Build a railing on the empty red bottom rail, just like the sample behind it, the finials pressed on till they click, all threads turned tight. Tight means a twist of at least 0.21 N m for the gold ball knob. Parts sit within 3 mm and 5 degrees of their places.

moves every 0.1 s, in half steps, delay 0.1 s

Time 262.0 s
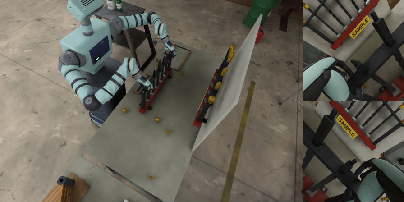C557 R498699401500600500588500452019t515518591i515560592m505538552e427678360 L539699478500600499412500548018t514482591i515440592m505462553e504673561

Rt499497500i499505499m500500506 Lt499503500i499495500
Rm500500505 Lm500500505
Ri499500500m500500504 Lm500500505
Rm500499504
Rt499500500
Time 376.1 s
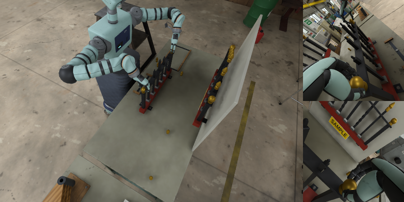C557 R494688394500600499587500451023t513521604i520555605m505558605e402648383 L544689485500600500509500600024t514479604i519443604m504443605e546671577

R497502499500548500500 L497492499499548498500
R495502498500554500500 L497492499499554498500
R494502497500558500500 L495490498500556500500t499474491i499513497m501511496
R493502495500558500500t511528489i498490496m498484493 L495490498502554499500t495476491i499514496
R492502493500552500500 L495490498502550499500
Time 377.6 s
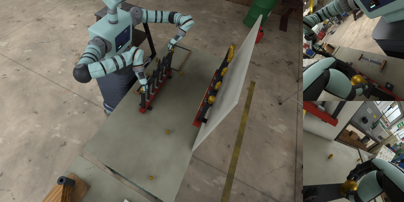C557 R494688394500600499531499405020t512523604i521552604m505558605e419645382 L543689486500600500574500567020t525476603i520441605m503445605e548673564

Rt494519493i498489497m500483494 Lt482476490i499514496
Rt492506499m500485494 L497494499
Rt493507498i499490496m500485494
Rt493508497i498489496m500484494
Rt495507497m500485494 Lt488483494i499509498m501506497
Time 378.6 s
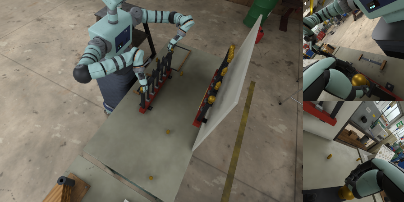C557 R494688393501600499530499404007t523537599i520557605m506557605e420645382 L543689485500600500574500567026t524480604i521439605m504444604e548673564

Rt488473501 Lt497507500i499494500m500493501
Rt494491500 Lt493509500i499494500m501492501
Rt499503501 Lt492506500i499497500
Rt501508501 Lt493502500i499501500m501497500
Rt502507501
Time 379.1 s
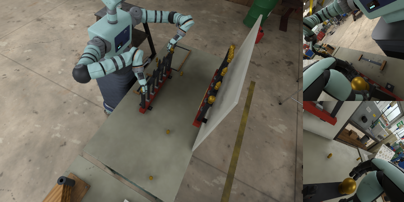C557 R493688393500600499530499405048t511506604i520566605m506566605e420645382 L543689485500600500575500567041t517488604i520433605m504436605e548673564

Li500501500
hold
hold
hold
hold
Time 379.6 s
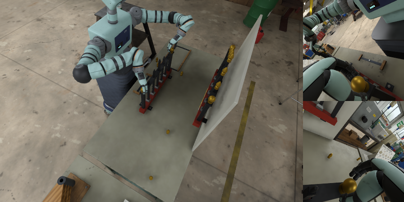C557 R494688393500600499530499405041t513513605i520566605m506566605e420645382 L543689485500600500575500567040t513488604i520434605m505435605e548673564

hold
hold
L499498503500502500500
hold
L499498503
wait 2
R496486502501502502500 L498482501
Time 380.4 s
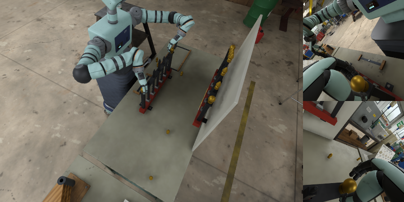C557 R494688393500600499530499405041t513513605i520566605m506566605e420645382 L543689485500600500575500566040t513488604i520434605m505435605e548673564

R493474499 L498466501
R488458500502498499500 L507456496500498500500
R480446497502492499500 L517458489500494500500
R465450494500484500500 L533480477499490498500
R452464492500476500500 L547510470499486498500
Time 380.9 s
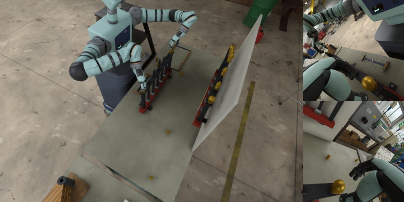C557 R490679393500600500533500406041t513513605i520566605m506566605e416642383 L547681483500600500573500568040t513487604i520434605m505435605e549667561

R442476490500470500500 L552540470500482500500
R434484488500466500500 L551562477499482498500t499500500
R432488487500464500500 L545580491499484498500
R432488489500464500500 L537590505499484498500
R432488489500466500500 L534594511499484498500
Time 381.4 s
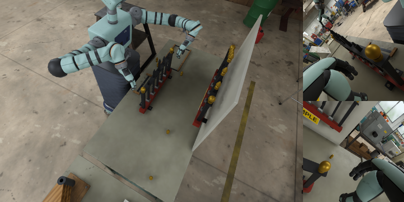C557 R474674389500600500560500420041t513513605i520566605m506566605e390642388 L560696477499600500562500579040t513487604i520434605m505435605e549674556

R432486489501466502500 L534596513499486498500
R432488489501464502500 L532596512499486498500
R436492487500464500500 L532596512499486498500
R446504488500464500500e450524541 L526588511499488498500
R459522492501464502500e466526525 L520574507499492498500
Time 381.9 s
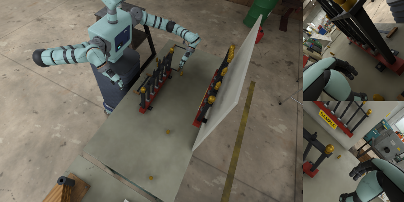C557 R456673385500600500583500444041t513513605i520566605m506566605e365643405 L569723480499600500551501586040t513487604i520434605m505435605e546689559

R482546496501464502500e483520511 L512552505501494497500
R504568498498466501500e498516496 L506532503
R515584503498466501500 L502514504
R521590505500464500500 L499502503
R523592504500464500500
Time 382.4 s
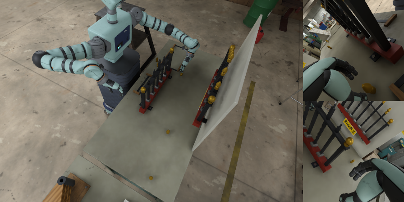C557 R455690384499600500597501475041t513513605i520566605m506566605e361649407 L572734481500600500548500588040t513487604i520434605m505435605e544696559

R523590504498466501500
R521584505498468501500
R519574506500470500500
R514554504500478500500
R506532503500488500500
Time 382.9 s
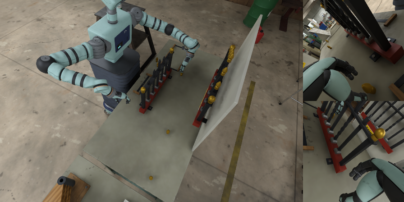C557 R461715385499600500600501507041t513513605i520566605m506566605e371648397 L572734481501600500548500588040t513487604i520434605m505435605e544696559

R502512504499494498500
hold
R499496503
hold
hold
hold
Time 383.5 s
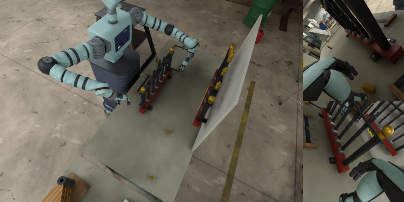C557 R462717385500600500599500510041t513513605i520566605m506566605e372648396 L572734481501600500548500588040t513487604i520434605m505435605e544696559

R499496503
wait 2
R499496503 L498514501498500501500t500499500
L498532501
L498542501
R499496503 L499546503
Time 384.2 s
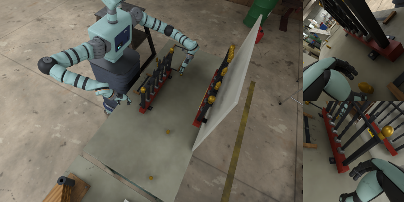C557 R462717385500600500600500510041t513513605i520566605m506566605e372648396 L572739480500600499548501588040t513487604i520434605m505435605e543698558

L498534501500500500500
L497518504
L497506504
hold
hold
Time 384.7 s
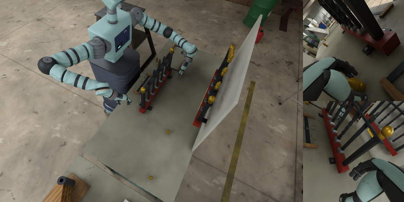C557 R462717385500600500600500510041t513513605i520566605m506566605e372648396 L572746480500600500548500588040t513487604i520434605m505435605e541702557

Lt500497500i500503500m500503500
Lt500495500i500505500m500505500
hold
Lt500496500i500505500m500505500
Lt500497500i500504500m500505500
Lt500497500i500504500m500505500
Lt500496500i500504500m500505500
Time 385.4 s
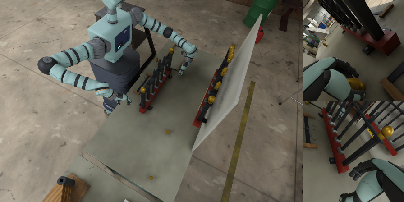C557 R462717385500600500600500510041t513513605i520566605m506566605e372648396 L572746480500600500548500588027t513481604i520441605m505442605e541702557

Lt500496500i500504500m500505500
L499498503t500496500i500505500m500505500
Lt500496500i500505500m501505500
Lt500496500i500505500m501505500
Lt500496500i500505500m500503500
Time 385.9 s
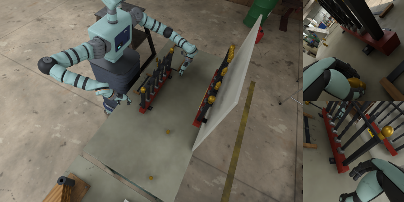C557 R462717385500600500600500510041t513513605i520566605m506566605e372648396 L572746480500600500548500588015t513476604i520448605m505449605e541702557

Lt500501500i500505500m500500499
Lt500496499i499501500m500503499
Lt501489497i499504498m500506498
Lt501484495i499505497m499508497
Lt501486496m499507497
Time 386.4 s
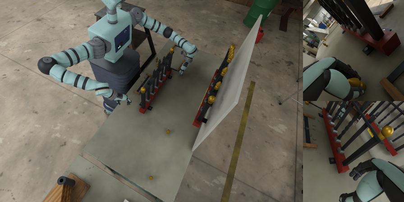C557 R462717385500600500600500510041t513513605i520566605m506566605e372648396 L572746480500600500548500588011t513475604i520451606m506451605e541702557

Li499506498m499508497
hold
hold
L499490503
L498478501
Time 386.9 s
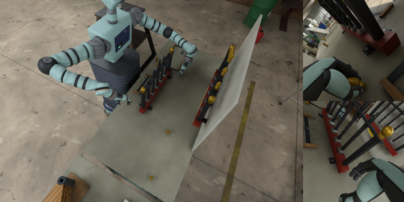C557 R462717385500600500600500510041t513513605i520566605m506566605e372648396 L572746480500600500548500588009t513473604i521452605m505451606e541702557

L495456498500496500500
L485438494500490500500
L474422487500482500500t501486496i498506498m500508496
L466410480500476500500t501484495i498507498m500509496
L459404475498470501500t501483494i498508497m499510495
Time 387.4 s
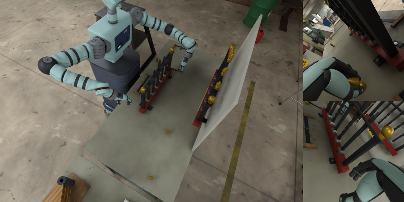C557 R462717385500600500600500510041t513513605i520566605m506566605e372648396 L568731478500600500538500592009t513473604i520451605m505451606e543697560

L457400471498468501500t501482494i498509497
L454400470499468503500
L454402470501466502500
L454402470500466500500
L454400470498466501500
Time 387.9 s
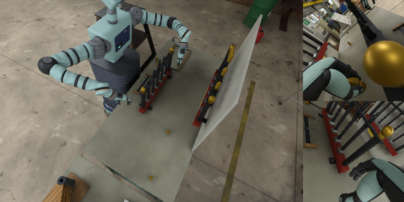C557 R462717385500600500600500510041t513513605i520566605m506566605e372648396 L556704469500600500508500600008t513473604i520451605m504452606e547683562

L453402473498466501500
L451406472498466501500
L446414472498464501500e498430462
L441424475498464501500e492430456
L436436475500464500500
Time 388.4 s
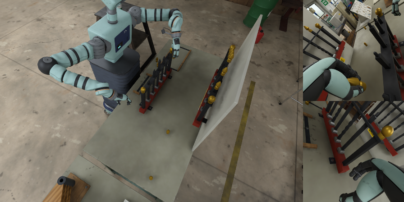C557 R462717385499600500600501510041t513513605i520566605m506566605e372648396 L542680461501600500474501597008t513472604i520451605m504452606e548662554

L435444476500464500500
L442460481498470501500
L457478487498478501500t500483494i498509496m500511494
L474494494498486501500
L488502500
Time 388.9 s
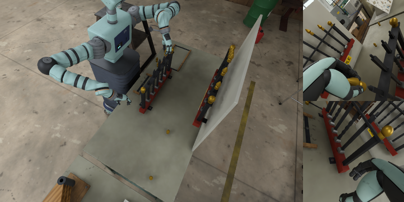C557 R462717385500600500600500510041t513513605i520566605m506566605e372648396 L528670455501600499449501586008t513473604i520452605m504452606e544644543

L496502502500498500500
hold
hold
L496498505496500493500
L492500507494500485500
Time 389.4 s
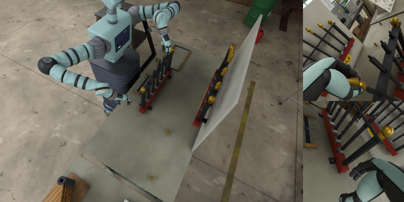C557 R462717385500600500600500510041t513513605i520566605m506566605e372648396 L527671454501600499448501585008t512472604i519452605m504452606e543643542

L494504506495500487500
L497508504498500492500
L499508503
L499506503
hold
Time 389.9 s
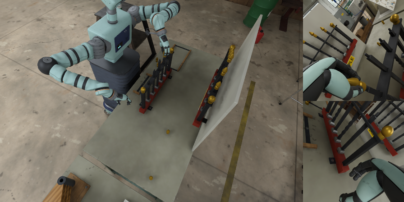C557 R462717385500600500600500510041t513513605i520566605m506566605e372648396 L526673454510599496448508585008t512472604i519452605m504452606e544644542

L498498505
hold
hold
hold
hold
L499504503t500484494
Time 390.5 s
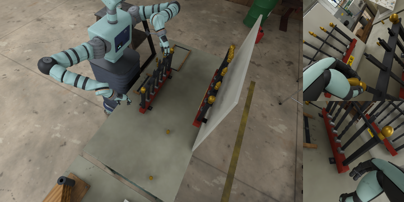C557 R462717385500600500600500510041t513513605i520566605m506566605e372648396 L526673455509599497448508585008t512472604i519452605m504452606e544644542

L499510503
L499514503
L499516503
L497512504
L500512504
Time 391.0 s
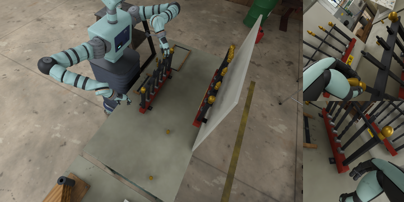C557 R462717385500600500600500510041t513513605i520566605m506566605e372648396 L526676455510599496448508585008t511473604i519452605m504452605e544646542

hold
L501506502
L501500502
L501492502
L499492503
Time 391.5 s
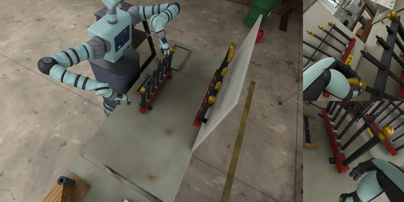C557 R462717385499600500600501510041t513513605i520566605m506566605e372648396 L526676454509599497448508585008t511472604i519452605m504452606e544646542

hold
L497492506
hold
hold
hold
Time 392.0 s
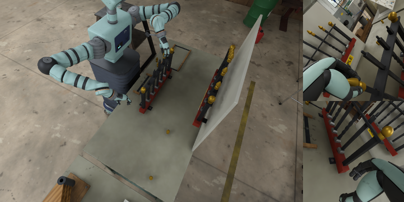C557 R462717385500600500600500510041t513513605i520566605m506566605e372648396 L526676455510599497448508585008t511472604i519452605m504452606e544645542

Lt501488497i499506498m501508496
Lt500497499i500502499m500502499
Lt500501500i500499500m500499500
Li500499500m499499500
Lt500501500i500498500m499498500
Lt500502500i500498500m500498500
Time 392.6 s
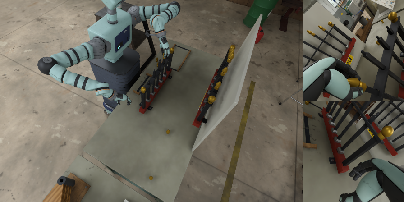C557 R462717385500600500600500510041t513513605i520566605m506566605e372648396 L526676455509599497448508585012t511475604i520450605m504450606e544645542

L499496503t500506500i500493500m500492499
Lt501511500i500488500m501487499
Lt501507500i500490500m501491499
Lt501503500i500495500
Lm501500500
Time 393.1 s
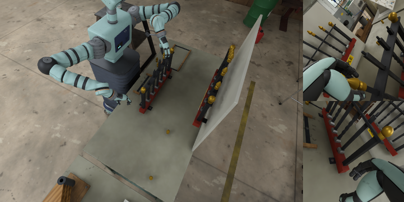C557 R462717385500600500600500510041t513513605i520566605m506566605e372648396 L526676455510599496448508585032t512484604i520439605m504438605e544645542

Lt501499500
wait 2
L497482504
L496466505
L499450510499502503500
L505442518497504506500
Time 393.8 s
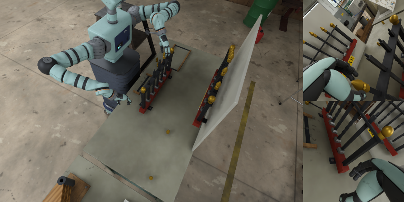C557 R462717385500600500600500510041t513513605i520566605m506566605e372648396 L526671455509600497448508585032t513483604i520438605m505438605e543643542

L518452533495508512500e509510538
L532470546493512520500e516530555
L548494558491516525500e519552572
L554508566490516528500
L555516575489514526500
